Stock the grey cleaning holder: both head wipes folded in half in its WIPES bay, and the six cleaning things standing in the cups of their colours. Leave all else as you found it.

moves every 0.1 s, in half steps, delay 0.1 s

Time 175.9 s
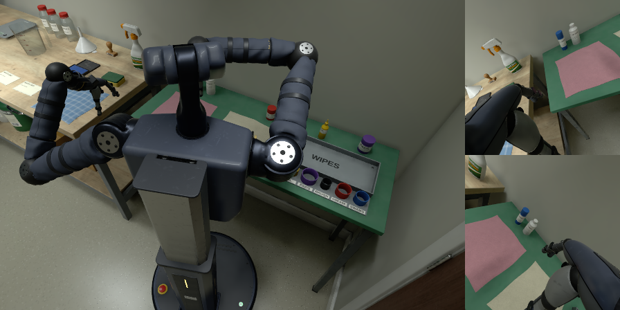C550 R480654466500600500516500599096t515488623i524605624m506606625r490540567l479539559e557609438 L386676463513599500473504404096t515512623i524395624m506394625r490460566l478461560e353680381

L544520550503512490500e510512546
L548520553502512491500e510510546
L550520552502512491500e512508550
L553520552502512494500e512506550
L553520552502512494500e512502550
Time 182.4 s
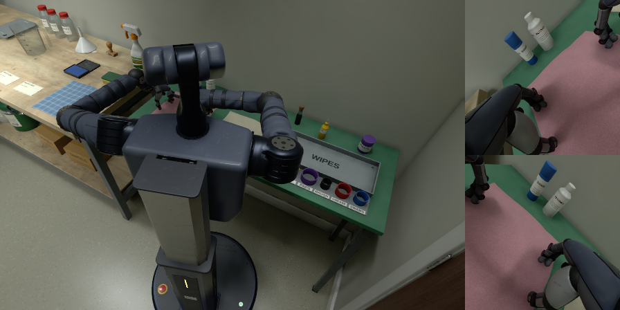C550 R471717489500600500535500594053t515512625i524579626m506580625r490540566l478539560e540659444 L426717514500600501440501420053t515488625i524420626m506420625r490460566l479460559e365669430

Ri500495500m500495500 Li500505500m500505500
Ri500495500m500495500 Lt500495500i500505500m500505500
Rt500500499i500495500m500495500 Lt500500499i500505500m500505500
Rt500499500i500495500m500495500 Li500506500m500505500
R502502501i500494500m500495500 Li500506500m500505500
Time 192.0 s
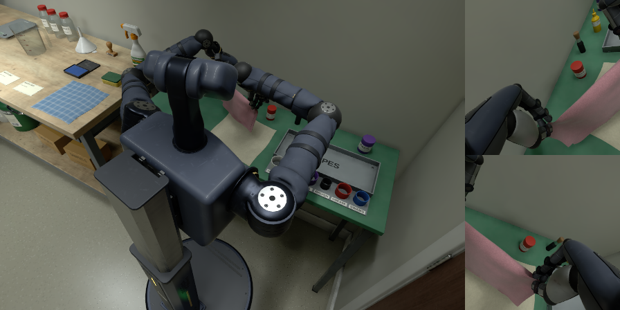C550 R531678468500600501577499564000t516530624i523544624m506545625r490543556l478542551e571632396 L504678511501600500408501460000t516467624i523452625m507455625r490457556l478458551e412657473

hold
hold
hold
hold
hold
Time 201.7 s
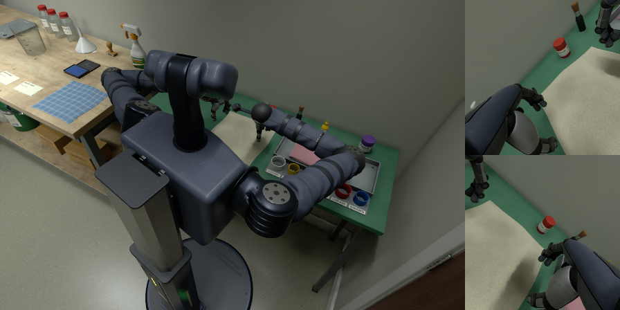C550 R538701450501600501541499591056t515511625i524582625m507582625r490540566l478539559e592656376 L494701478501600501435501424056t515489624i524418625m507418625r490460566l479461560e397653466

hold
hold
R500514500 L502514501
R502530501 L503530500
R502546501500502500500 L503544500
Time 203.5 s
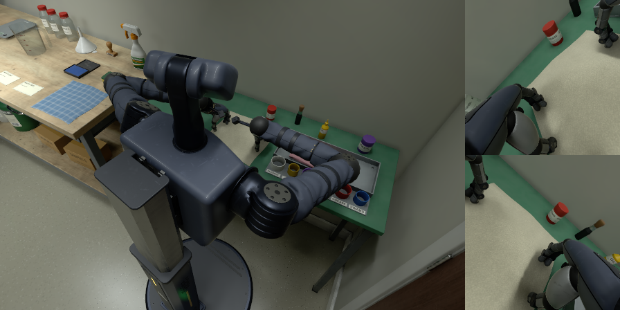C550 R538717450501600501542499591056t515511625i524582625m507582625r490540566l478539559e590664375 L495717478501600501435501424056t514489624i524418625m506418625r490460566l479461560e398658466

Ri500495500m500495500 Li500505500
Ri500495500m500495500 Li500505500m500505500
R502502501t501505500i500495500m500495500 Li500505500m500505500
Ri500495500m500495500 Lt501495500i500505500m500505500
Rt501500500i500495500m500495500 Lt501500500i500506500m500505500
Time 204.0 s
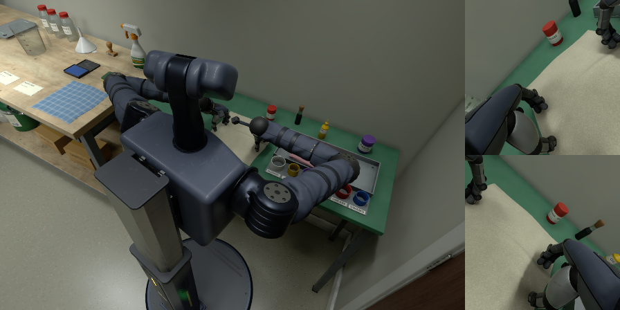C550 R538717450501600501542499591047t514512625i524574625m507575625r490540566l478539559e590664375 L494717478501600501435501424047t514487624i524425626m506424625r490460566l479461560e398658466

Ri500495500m500495500 Li500506500m500505500
Ri500495500m500495500 Li500506500m500505500
Ri500495500m500495500 Li500507500m500505500
Ri500495500m500495500 Li500507499m500505500
Ri500495500m500495500 Lt500499500i500508499m500505500
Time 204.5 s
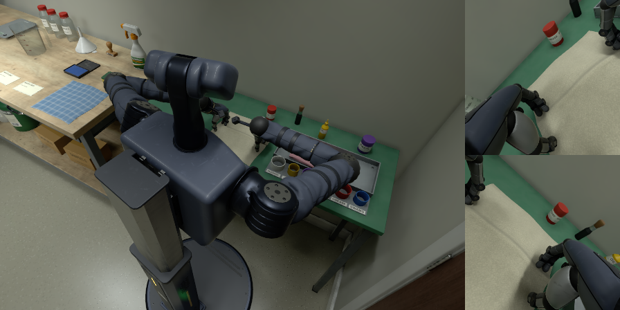C550 R538717450501600501542499591041t515511625i524566625m507567625r490540566l478539559e590664375 L495716478501600501435502424041t515487624i524431626m506431625r490460566l479461560e398658466

Ri500495500m500494500 Li499503499m500505500
Ri500494500m500494500 Lm500505500
Ri500494500m500494500 Lm500506500
Ri500494500m500494500 Lt500497500i500501500m500501499
Ri500493500m500493500 Lt501492499i500503499m500503498r500500499
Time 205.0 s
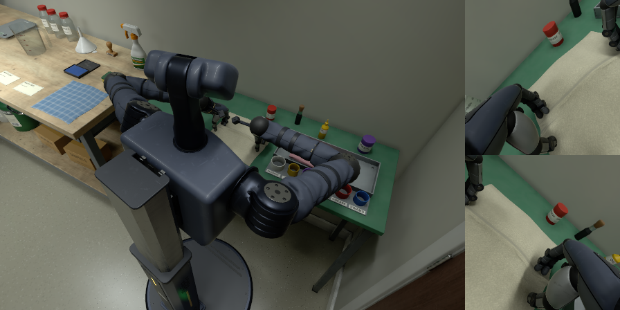C550 R539717451501600501542499591034t515511625i524559626m507560626r490540566l478539559e590664375 L495716478501600501435502424037t515487624i523435625m507436626r490460566l479461560e398658466

Ri500493499m500493499 Lt501487499i500506499m499505498r500500497l501500498
Ri499492499m499498499 Lt501486498m499506498
Rt500501500i499493499 Lt501487499i499505499r500500497l501499497
Ri500494499 Lt501489498i499504499m500504499r500500497
Rt500508499i499498499m500497499 Li500504499m500504500l501500497
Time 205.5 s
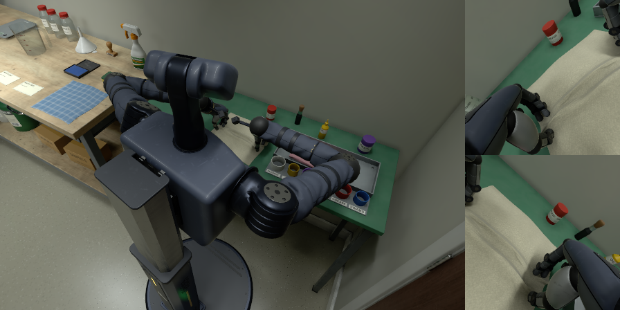C550 R538717450501600501542499591026t515512625i524550626m506556625r490540566l478539559e590664375 L494717478501600500435501424019t515476623i523441624m506442623r490460563l479461557e397658466

Rt500513499i499498499m500494499r500501499l501500499 Lt501493499i500503500r500500497l500500498
Rt501518498i498496498m500492497r500500497l501500497 Lt500496500i500503500m500503500l500500498
Rt501516498i499497499m500493498 Lt500496500i500503500m500503500r500499497l500500498
Rt501513498i500498499m500494498r500500497 Lt500496500i500504500m500504500l500499498
Rt501509499m500495500r500500497l501500498 Lt500496500i500504500m500504500r500499497l500499498
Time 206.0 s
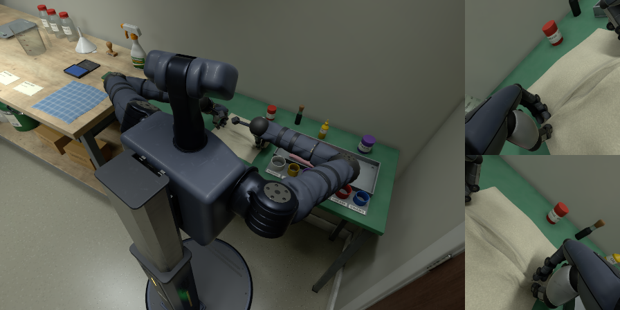C550 R538717450501600501542499591003t515527623i521542623m506548623r490540563l479539557e590664375 L495717478501600501435501424005t516467622i523446624m506447623r490459559l479460553e398658466

Rl501501498 Lt500496499i500504499m500504499
Rt501507498m499496499r500500497l500501498 Lt500496499i499505499m500504499r500499498l500499499
Rt501508498m499496499l500500498 Lt500496499l500499499
Rr500501497l500500498 Lr499499499
R500498500l500501498 L500498500t500495499i500504500m500503500r499499499
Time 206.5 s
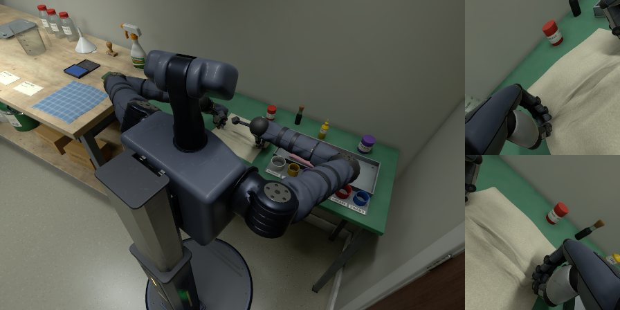C550 R538717450501600501542499591000t515530623i523544623m506544623r490540560l479540554e590664375 L495717478501600501435501424000t516465622i523450624m506451623r490458556l478459551e398658466

R500484500l500501498 L500484500t500494499
R500468500r499501498 L500466500i499504499m500504499
R501448498l500501499 L498446499t500492498i499505498m500504498r500499500
R500436497t500505499r500501499e505476504 L497436498m500505498
R500442497r500502499e506476502 L498444499
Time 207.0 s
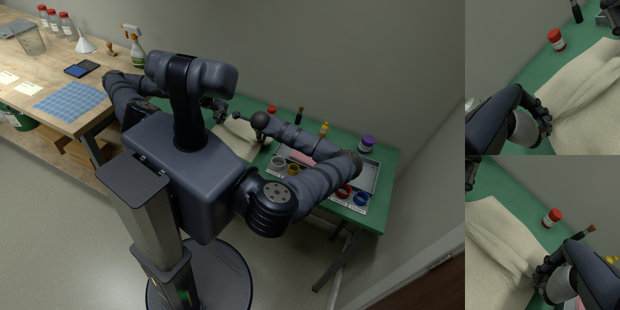C550 R539708450501600501542499591000t516533623i522543623m505544624r490541556l478541551e591660376 L494708478501600501435501424000t516465623i523451625m506452624r490457556l478458551e397656466

R500458497 L498460499
R500478500 L500478500t499491498i498506498
Rt500505499
Lm499505498
L500500500t499490497
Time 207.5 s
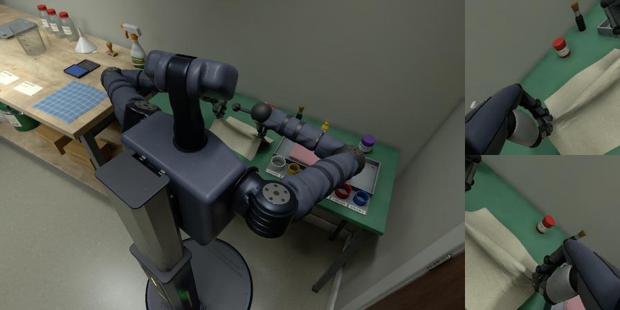C550 R538701450501600501542499591000t516534623i523543623m505544624r490543556l478542551e592656377 L494701478501600501435501424000t517466624i524451625m507452625r490457556l478458551e396653466

Lm499506498
Li498506498
hold
Li498507497
Lt500489497
hold
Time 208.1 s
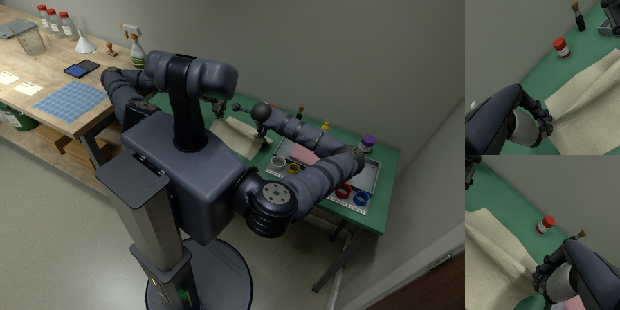C550 R538701450501600501542499591000t516534623i523544623m505544624r490543556l478542551e592656377 L494701478501600501435501424000t517466624i524452625m507453625r490457556l478458551e396653466

hold
hold
R500486500 L500486500
R500472500 L500472500
R500456500 L500454500
R501444498 L501444498
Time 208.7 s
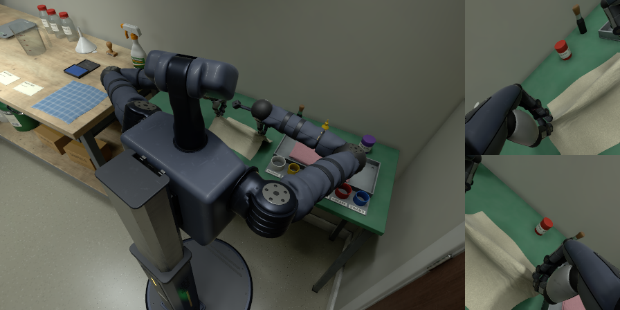C550 R538697450501600501542499591000t516534623i523544623m505544624r490543556l478542551e592654377 L494697478501600501435501424000t517466624i524452625m507453626r490457556l478458551e396652467

R501440498 L501440498
R500446500 L500446500
R500458500 L500458500
R500470500 L500472500
L500486500
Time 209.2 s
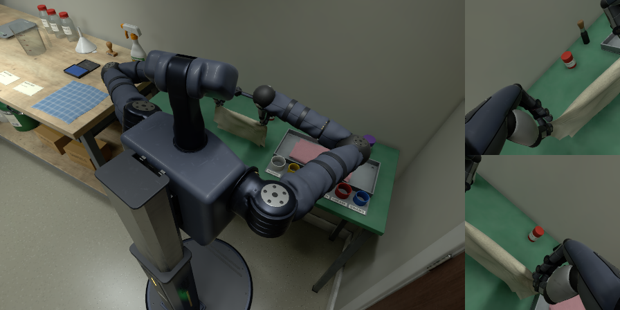C550 R538684450501600501542499591000t516534623i523544623m505544624r490543556l478542551e592646378 L494684478501600501435501424000t517466624i524452625m507453626r490457556l478458551e398649468

R500496500
hold
hold
hold
hold
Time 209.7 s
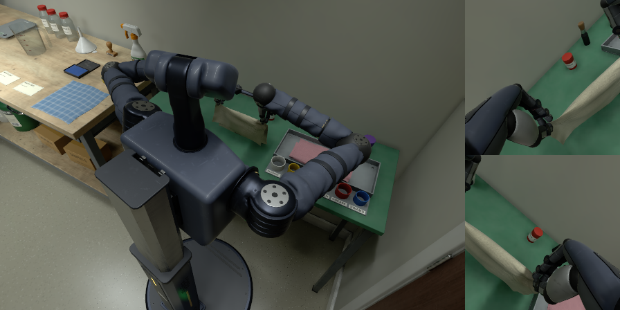C550 R538682450501600501542499591000t516534623i523544623m505544624r490543556l478542551e592645378 L494682478501600501435501424000t517466624i524452625m507453626r490457556l478458551e398648468

hold
hold
hold
hold
hold
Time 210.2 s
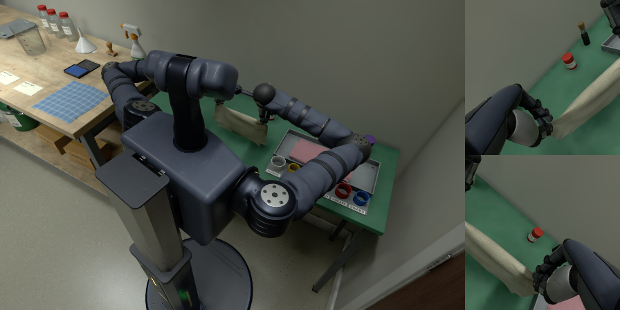C550 R538682450501600501542499591000t516534623i523544623m505544624r490543556l478542551e592645378 L494682478501600501435501424000t517466624i524452625m507453626r490457556l478458551e398648468

hold
hold
hold
hold
hold
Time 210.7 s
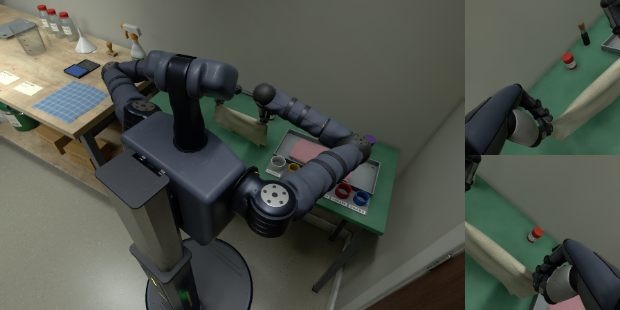C550 R538682450501600501542499591000t516534623i523544623m505544624r490543556l478542551e592645378 L494682478501600501435501424000t517466624i524452625m507453626r490457556l478458551e398648468

hold
hold
hold
hold
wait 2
R506480499 L506480499e511490506
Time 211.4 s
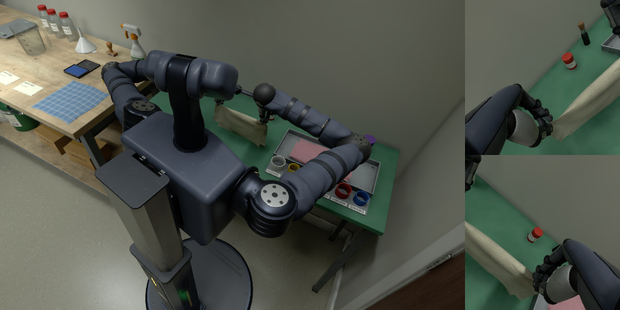C550 R538682450501600501542499591000t516534623i523544623m505544624r490543556l478542551e592645378 L494682478501600501435501424000t517466624i524452625m507453626r490457556l478458551e398648468

R517460498 L517460498e529486515
R542446495 L541446494
R569444493499498502500 L566442491
R590448492 L587448490499498502500
R601456491500498500500e536494442 L600456490
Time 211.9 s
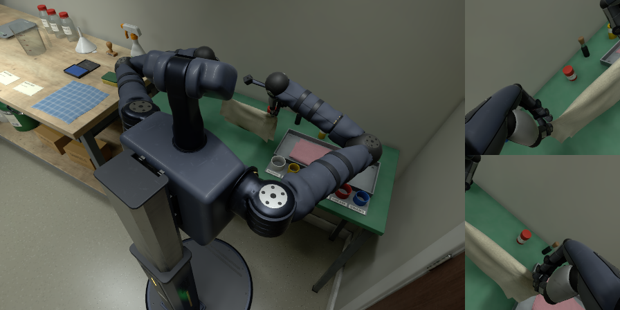C550 R549670449500600500541499591000t516534623i523544623m505544624r490543556l478542551e596640373 L504670477501600500435501424000t517466624i524452625m507453626r490457556l478458551e409646474

R605466489500498500500 L604466488502498501500
R607474490500498500500 L605474486503496500500
R607480490500496500500 L605480486
R610484490 L607484487500498500500
R611490491 L607490487500498500500
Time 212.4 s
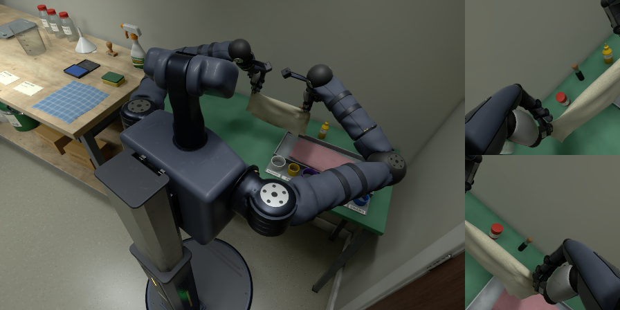C550 R578662447500600500539500592000t516534623i523543623m505544624r490543556l478542551e604639357 L533662473500600501437500422000t517466624i524452625m507453626r490457556l478458551e443643480

R610494490500498500500 L607494487
R610498490 L607500487501498498500
R610504490501498498500 L607504487501496498500
R607512490501496498500 L604510488
R601518491 L598518488498498499500
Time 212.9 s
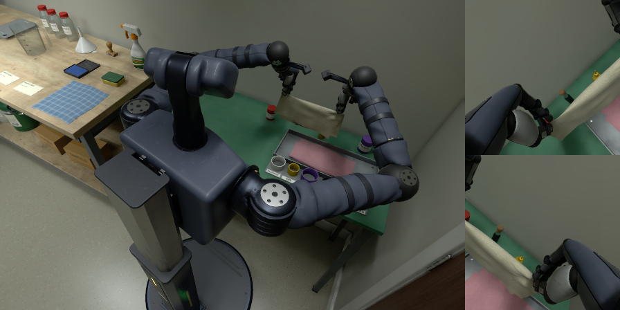C550 R608662444500600500537500593000t516534623i523543623m505544624r490543556l478542551e608640346 L562662470499600500439500421000t517466624i524452625m507453626r490457556l478458551e471640473

R592524493500498500500 L590526489
R582532493 L577534492501498498500
R561544494 L559546496e544506471
R542552495 L541554497
R519550495 L519550495
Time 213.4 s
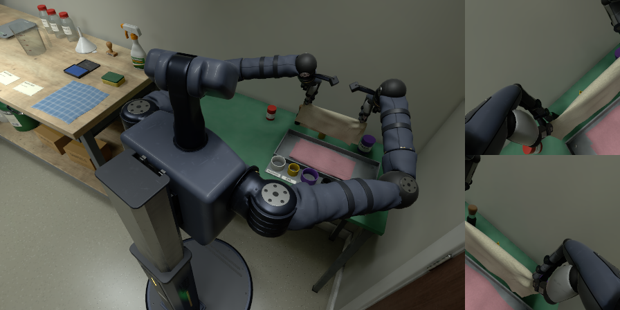C550 R630672442500600500536500593000t516534623i523543623m505544624r490543556l478542551e608643343 L583671467499600500440500420000t517466624i524452625m507453626r490457556l478458551e490640462

R500542490 L500544490
R484540475 L485542478
R478540460500498500500 L476540463
R475542455500498500500 L475540455
R475542455 L475544455500498500500
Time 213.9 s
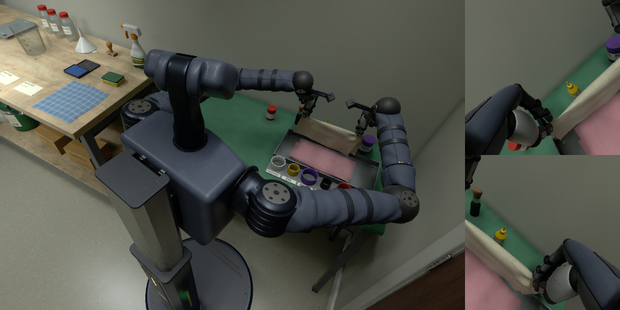C550 R629683436500600500535500594000t516534623i523543623m505544624r490543556l478542551e609649336 L582683461500600500440500420000t517466624i524452625m507453626r490457556l478458551e490647462

R475544455 L476546456e489524504
R476546456 L475546457e489522504
R475546457 L475546457
R475546457 L476546456
R478546457 L477546459
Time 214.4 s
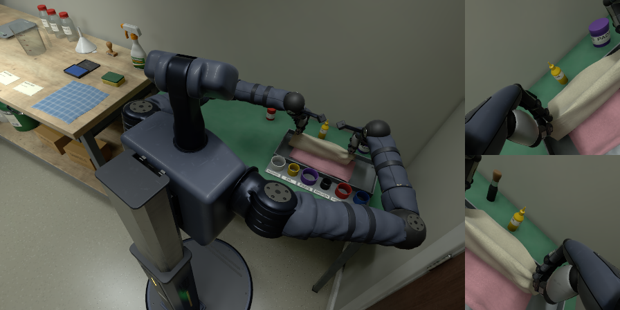C550 R623695425500600501535499594000t516534623i523543623m505544624r490543556l478542551e609654322 L576695450500600500441500420000t517466624i524452625m507453626r490457556l478458551e487655463

R479548458 L477548459
R478550460 L478550460
R477550461 L480550461
R480542467 L482542468
R485532473 L485532473e498514496
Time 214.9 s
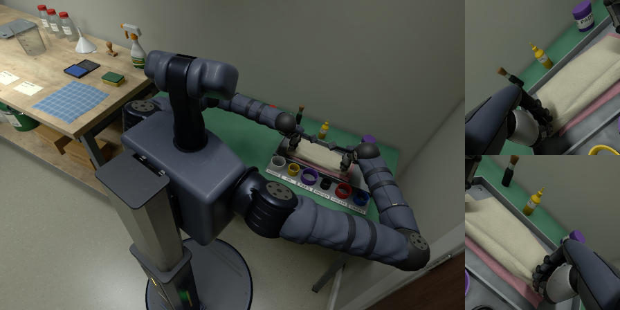C550 R616709413500600501535499594000t516534623i523544623m505544624r490543556l478542551e607656310 L569709438500600500441500420000t517466624i524452625m507453626r490457556l478458551e486663462

R493518487 L491518485
hold
hold
R500500500
hold
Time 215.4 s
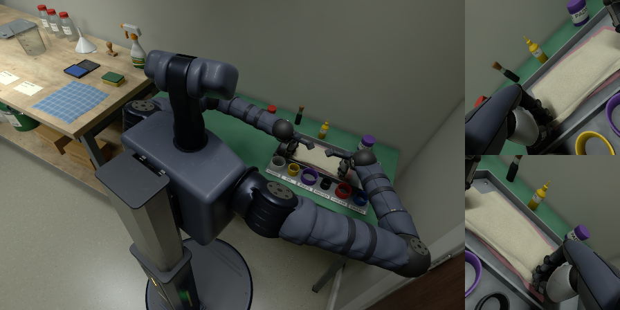C550 R615712410500600500535500594000t516534623i523543623m505544624r490543556l478542551e606657307 L568712435500600500441500420000t517466624i524452625m507453626r490457556l478458551e486665461

Lt499489497
Rt500501499i501504501m501504500r500499502l500500501 Lt499493498i499501499m499499498r500501502l500501501
Rt499496501i502514503m501515502r500498506l501498505 Lt498501500i501490501m500488500r500501503l500501503
Rt499492502i502520503m501519501r500499506 Lt498507500i500486500m500481500r500502508l501502507
Rt499492502i501518502m500519501r500499504l501498506 Lt499510501i501484500m500482501r500502507l501501504
Ri499512500r500500502l500499504 Lt500507500i499488500m499490500
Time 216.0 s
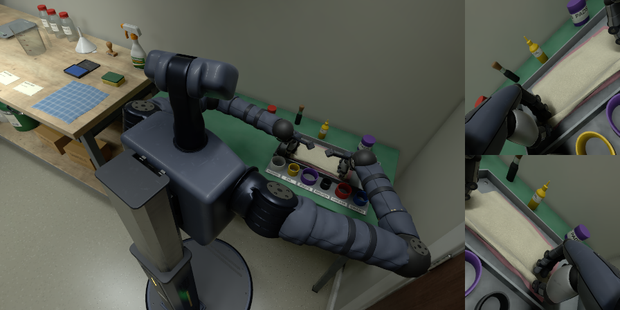C550 R615712410500600500535500594015t515529624i525559626m506559625r490541561l479540556e606657307 L568712435500600500441500420013t515469624i524442625m507439625r490459562l478460556e486665461

Rt500498500r500500502 Lt500503500r500501503l500500502
Rr500500502l500500502 Lr500500502
Rr500500502
Rr500500502 Ll501500501
hold
Rr500499501
Rr500499501 Ll500500501
hold
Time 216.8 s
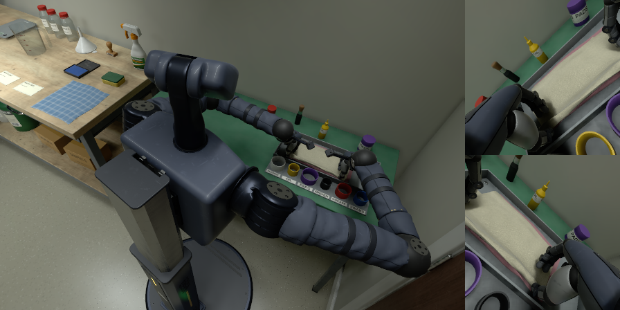C550 R615712410500600500535500594026t515526624i523567625m506567625r490540566l479539560e606657307 L568712435500600500441500420026t515474624i523432625m506433625r490460566l479460559e486665461

R500496500 L500496500
R500484500 L500484500
R500466500 L498466499
R497444500 L498446499
R498430499 L500430500
R500424500 L500424500e507458508
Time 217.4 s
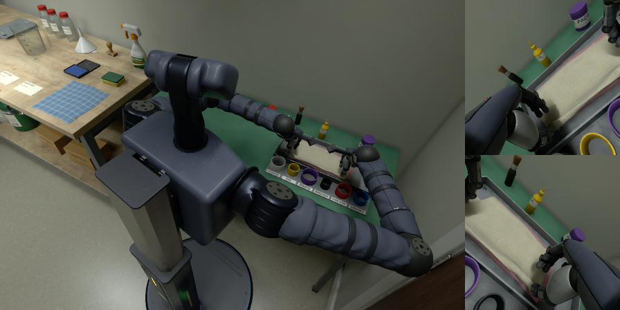C550 R615707410500600500535500594026t515526624i523567625m506567625r490540566l479539560e606655306 L568707435500600500441500420026t515474624i523432625m506433625r490460566l478460560e486663462

R500430500 L500428500
R500446500 L500446500
R500464500 L501464498
R500482500 L500482500
R500494500
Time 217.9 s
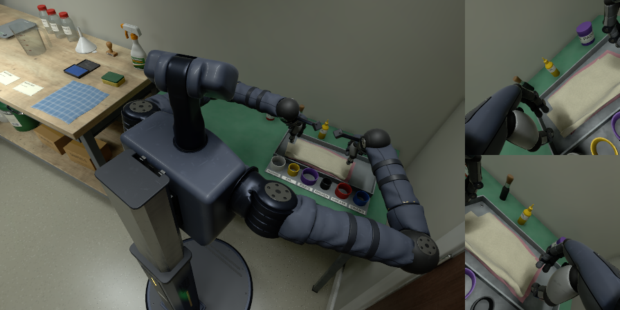C550 R615690410500600501535499594026t515526624i523567625m506567625r490540566l479539560e607650307 L568690435500600500441500420026t515474624i523432625m506433625r490460566l478460560e488654462

hold
hold
L500512510t500496500i500504500m500504500
L500526520500498500500i500505500m500505500
L501538528t500496500i500505500
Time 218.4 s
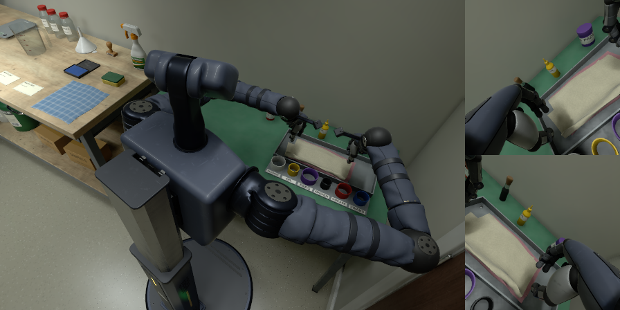C550 R615688410500600500535500594026t515526624i523567625m506567625r490540566l479539560e607650307 L568689436500600500441500420025t515473624i523433625m506434625r490460566l478460560e488654463

L501542534500496500500t500496500i500505500m500505500
L500544536t500496500i500505500m500505500
L500544533500496500500t500496500i500505500m500505500
L501542531t500496500i500505500m500505500e485514506
L500542526500498500500t500496500i500505500m500505500e486514504
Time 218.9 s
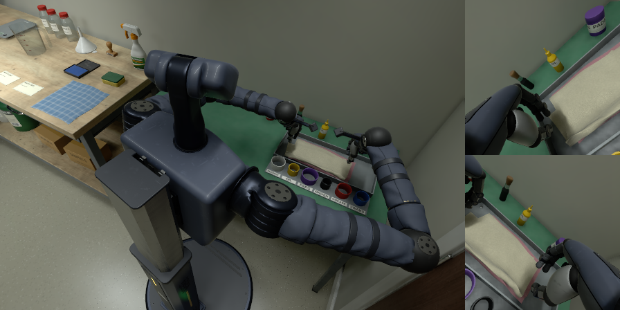C550 R615689410500600500535500594026t515526624i523567625m506567625r490540566l479539560e607650307 L568701445500600500443500418010t515467624i523441626m506442625r490460566l478460560e484660464

L501538518t500496500i500505500m500505500e492514501
L500532510t500496500i500506500m500505500
L499530504t500496500
L499532502500498500500t500496500
L500528500t500498500
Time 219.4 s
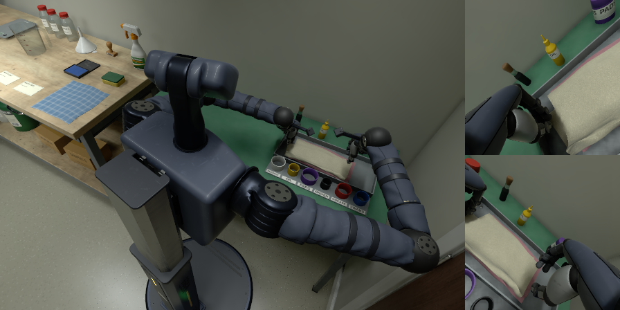C550 R615689410500600500535500594026t515526624i523567625m506567625r490540566l479539560e607650307 L568710449499600500444500417000t515461624i524448626m506448625r490460566l478460560e482664464

L500524500t500495499i499503499m500503499r500500499l500500499
L502514507t500492497i499505498m500504498r500500497l500500497
L507504513t501488496i498508497m500506497l501500497
L509502517i498507497m500506497r500500497
L511502519r500500497l501499498
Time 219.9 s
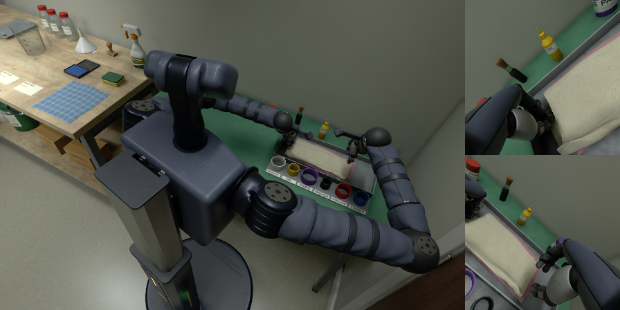C550 R615688410500600500535500594026t515526624i523567625m506567625r490540566l479539560e607650307 L569715450500600500445500417000t515458624i524451625m506451625r490460564l478460557e481666464

L509502517l501499498
L506502515r500500497l500500498
L505502509r500500497l500500498
Ll500500498
Lr500499497l500499498
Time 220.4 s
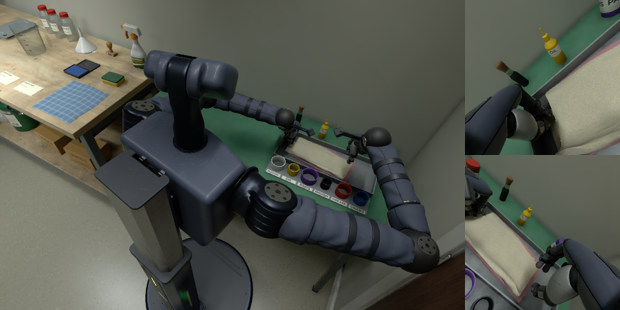C550 R615688410500600500535500594026t515526624i523567625m506567625r490540566l479539560e607650307 L571715454499600500445500417000t515458624i523452625m507451625r490460560l479460554e482666463

Ll500499498
L499502502
L504502508r500499499l500499499
L509502515
L512502517r500499499
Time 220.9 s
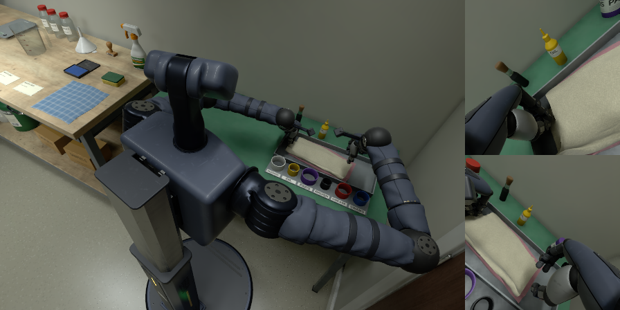C550 R615688410500600500535500594026t515526624i523567625m506567625r490540566l479539560e607650307 L572715455500600500445500417000t515458624i523452625m507451625r490459557l478459552e482666463

L512502517r499499499e506492499
L507502511
Lr500499499
hold
hold
L498484499
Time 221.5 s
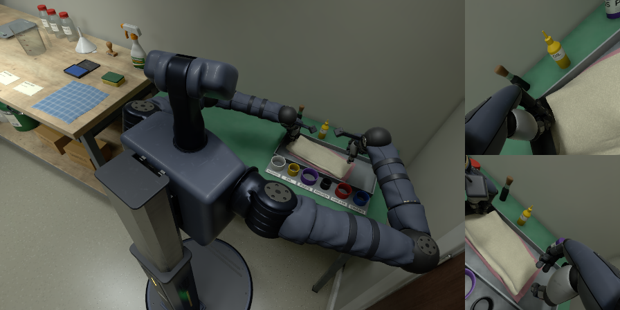C550 R615688410500600500535500594026t515526624i523567625m506567625r490540566l479539560e607650307 L574715458499600500445500417000t515458624i523452625m507451625r490457556l478458551e483664463

L495464496t501490496
L492446494t501496498i500501500m500499499r500501502l501501501
L486434489t500507499i502490501m501489500r500502506l501501503
L482424484t500514501i501484501m500484501r500503507l501503506e494462513
L481422482t500515501i500484500m500484501r500501507l501502507e494458513
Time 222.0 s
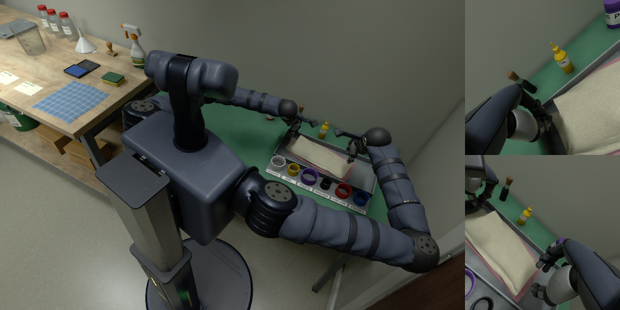C550 R615689410500600500535500594026t515526624i523567625m506567625r490540566l479539560e607650307 L572705457500600500445500417000t515459623i524449626m507448624r490458558l479459552e482660465

L484438485500500500500i499489500l500501505
L489460489m499496500r500500503l500500502
L494480495l500500501
hold
hold
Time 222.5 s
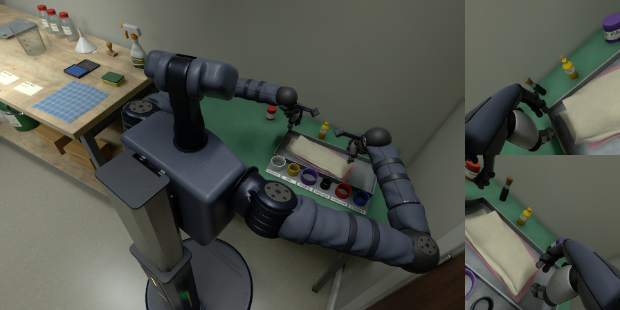C550 R615689410500600500535500594026t515526624i523567625m506567625r490540566l479539560e607650307 L568691453500600500445500417026t515474624i523433626m506433625r490460565l479461559e482653467

hold
R489500514t500496500i500504500m500504500 L489500511
R476498530t500490500i500511500m500511500 L476500527
R462498552t500490500m500510500 L461500546
R456496569e510502574 L449502559
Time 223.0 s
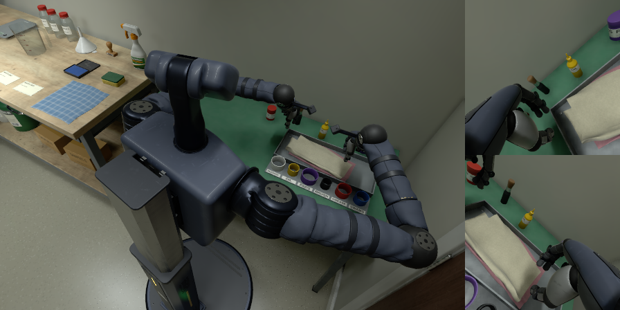C550 R612688414500600501535499594039t515520625i523574626m506574625r490540566l479539560e608651310 L565691457500600500444500417026t515474624i523433626m506433625r490460566l479461559e479654469

R456496585e508504590 L438502569
R463494593500502500500 L433500572
R474496597 L433500572e416494526
R488496600 L436500572
R500496600 L440498567
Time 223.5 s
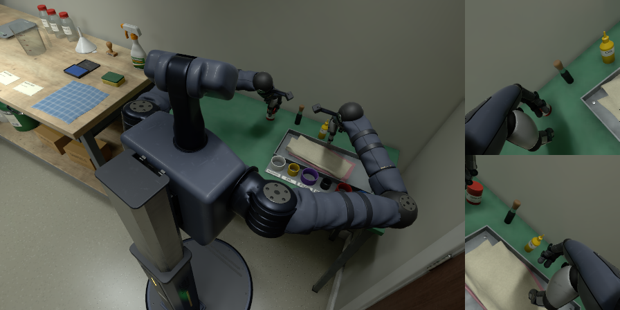C550 R602687438499600500536500593047t515516624i523578625m506578625r490540566l479539560e609653334 L548691476500600500444500417026t515474624i523433626m506433625r490460566l479461559e459654476

R513496600 L446500559
R523496590 L458500546
R529496579 L472500532
R528498558 L487500513
R522498537 L498500503
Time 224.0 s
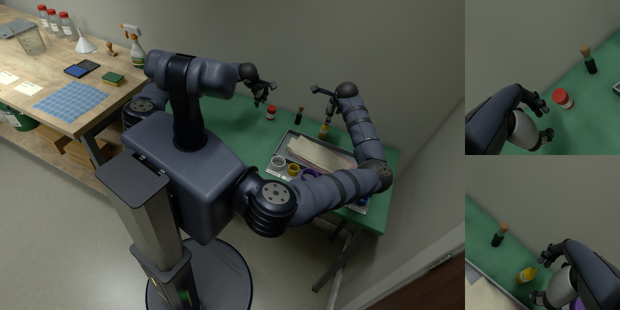C550 R607687463499600499536501593047t515516624i523578625m506578625r490540566l479539560e603651359 L537691489500600500444500417026t515474624i523433626m506433625r490460566l479461559e443653479

R514498518
hold
hold
hold
R501516498
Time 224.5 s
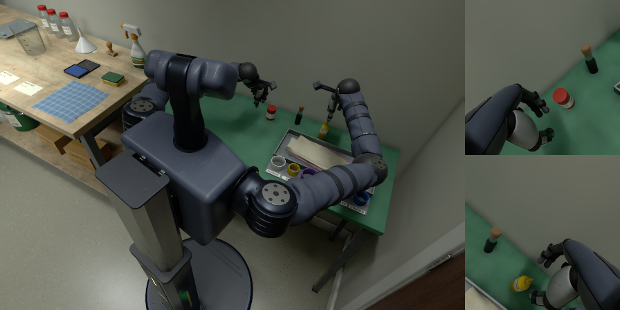C550 R609686466500600500536500593047t515516624i523578625m506578625r490540566l479539560e601650364 L537691489500600500444500417026t515474624i523433626m506433625r490460566l479461559e443653479

R501534498
R501548498
R500554500t500505500i500496500m500496500
R500558500t500513500i500488500m500488500
R500556500i500488500m500488500
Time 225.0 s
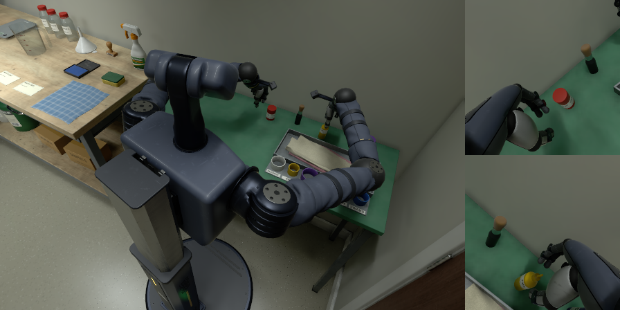C550 R609696466500600500536500593046t515516624i523577626m506577625r490540566l479539560e600655363 L537691489500600500445500417026t515474624i523433626m506433625r490460566l479461559e443653479

R500546500t500503500i500498500m500499500
R500532500t500507498i500497499m500497499r500500498l500500498
R500518500t501508498i500497499r500500497l501500497
R500506500t501509498i500495499m500495499r500500497
Rt501509498i499495499m500496499r500500497l501501497
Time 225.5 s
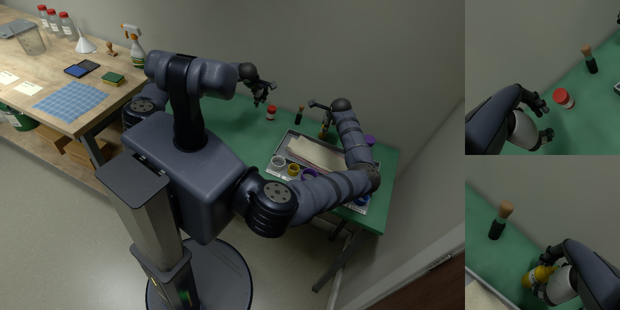C550 R609706466500600500536500593025t515528624i524568625m506568625r490540564l479539558e599659363 L537691489500600500445500417026t515474624i523433626m506433625r490460566l479461559e443653479

Rt501510498i499494499m500495499r500500497
Rt501512497r500500497l500500498 L500500500
Rm500495498r500500497l500500498
R500498500l500500498
R500484500r500501497l500501498
